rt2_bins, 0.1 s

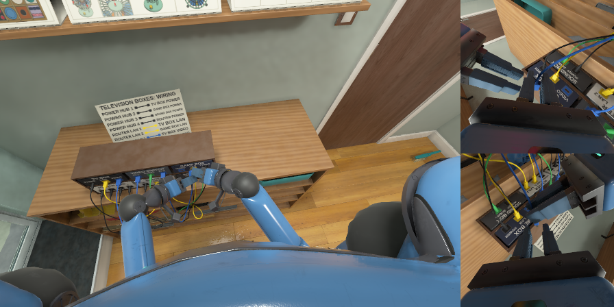R 410 52 224, 56 62 -54, -11 71 70, 24. L 399 84 191, 52 -64 -57, 11 71 -70, 17. Base. Camera 98 -11 833, 52 -9 -85, -17 -99 0

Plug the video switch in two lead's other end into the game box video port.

0 127 120 131 122 129 128 120 127 128 126 134 129 128 255 128 128 128
